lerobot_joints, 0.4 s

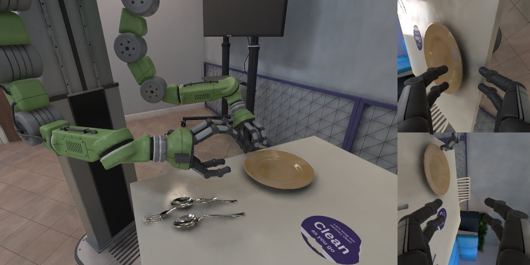R joints -8 -16 12 100 83 -55 -56, 518 35 168, 61 77 -18, 11 14 98, 79, tips 19 -48 146, 18 47 146, -18 47 146, -18 -48 147. L joints 37 -21 31 85 66 -91 -40, 480 308 35, 60 -30 -74, -66 34 -67, 57, tips 18 35 144, 18 -38 147, -18 -38 147, -18 37 145. Torso joints 710. Camera 742 -358 428, -56 71 -43, 80 60 -4
{"right_j1.pos": -7.9, "right_j2.pos": -15.9, "right_j3.pos": 12.5, "right_j4.pos": 100.1, "right_j5.pos": 83.3, "right_j6.pos": -54.5, "right_j7.pos": -56.2, "right_grip.pos": 63, "right_thumb_x.pos": 18.5, "right_thumb_y.pos": -47.5, "right_thumb_z.pos": 146.4, "right_index_x.pos": 18.4, "right_index_y.pos": 47.3, "right_index_z.pos": 146.4, "right_middle_x.pos": -18.4, "right_middle_y.pos": 47.4, "right_middle_z.pos": 146.3, "right_ring_x.pos": -18.4, "right_ring_y.pos": -47.5, "right_ring_z.pos": 146.8, "left_j1.pos": 37.0, "left_j2.pos": -21.1, "left_j3.pos": 31.2, "left_j4.pos": 84.7, "left_j5.pos": 65.6, "left_j6.pos": -91.3, "left_j7.pos": -40.1, "left_grip.pos": 45, "left_thumb_x.pos": 18.4, "left_thumb_y.pos": 35.2, "left_thumb_z.pos": 144.4, "left_index_x.pos": 18.4, "left_index_y.pos": -37.7, "left_index_z.pos": 146.6, "left_middle_x.pos": -18.4, "left_middle_y.pos": -38.0, "left_middle_z.pos": 146.6, "left_ring_x.pos": -18.4, "left_ring_y.pos": 37.4, "left_ring_z.pos": 144.8, "t1.pos": 710.2}

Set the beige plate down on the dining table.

{"right_j1.pos": -7.9, "right_j2.pos": -16.0, "right_j3.pos": 12.5, "right_j4.pos": 100.2, "right_j5.pos": 83.2, "right_j6.pos": -54.6, "right_j7.pos": -56.0, "right_grip.pos": 63, "right_thumb_x.pos": 18.5, "right_thumb_y.pos": -47.8, "right_thumb_z.pos": 146.4, "right_index_x.pos": 18.4, "right_index_y.pos": 47.7, "right_index_z.pos": 146.4, "right_middle_x.pos": -18.4, "right_middle_y.pos": 47.8, "right_middle_z.pos": 146.3, "right_ring_x.pos": -18.4, "right_ring_y.pos": -47.9, "right_ring_z.pos": 146.8, "left_j1.pos": 45.9, "left_j2.pos": -27.7, "left_j3.pos": 37.5, "left_j4.pos": 91.0, "left_j5.pos": 73.4, "left_j6.pos": -105.5, "left_j7.pos": -36.9, "left_grip.pos": 67, "left_thumb_x.pos": 18.4, "left_thumb_y.pos": 50.2, "left_thumb_z.pos": 146.2, "left_index_x.pos": 18.4, "left_index_y.pos": -48.1, "left_index_z.pos": 146.5, "left_middle_x.pos": -18.4, "left_middle_y.pos": -48.0, "left_middle_z.pos": 146.5, "left_ring_x.pos": -18.4, "left_ring_y.pos": 49.7, "left_ring_z.pos": 146.7, "t1.pos": 709.9}
